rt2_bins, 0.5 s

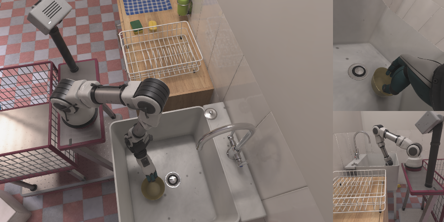R 562 -417 122, 3 -20 -98, 28 -94 20, 31, tips 15 25 124, 21 71 125, 4 72 125, -12 72 122. Camera 567 -695 1327, 11 46 -88, 98 -21 1

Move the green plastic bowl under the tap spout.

0 124 129 113 127 125 127 166 128 128 128 128 128 128 128 128 128 128 128 128
